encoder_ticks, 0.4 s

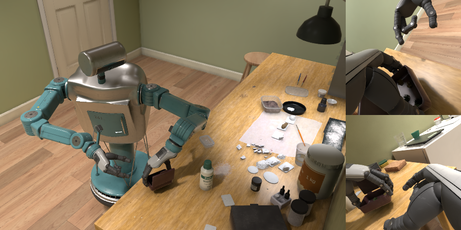R joints 111 3 -88 78 -126 23 -69, 633 232 68, -16 91 -38, 98 18 0, 47, tips 16 5 124, 15 90 125, 6 44 74. L joints 112 59 -66 76 104 -82 -33, 645 355 50, 0 0 -100, -63 78 0, 87, tips 15 4 124, 22 -98 125, 4 -99 125. Torso joints 68. Camera 1485 517 901, -83 -10 -55, -13 99 1
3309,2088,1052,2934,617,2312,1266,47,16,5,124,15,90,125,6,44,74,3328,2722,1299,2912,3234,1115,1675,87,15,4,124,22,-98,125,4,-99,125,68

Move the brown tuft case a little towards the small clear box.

3309,2088,1052,2934,616,2312,1266,47,16,4,124,15,90,125,6,43,74,3312,2712,1327,2875,3304,1026,1497,73,15,-12,126,21,-88,126,4,-94,126,68
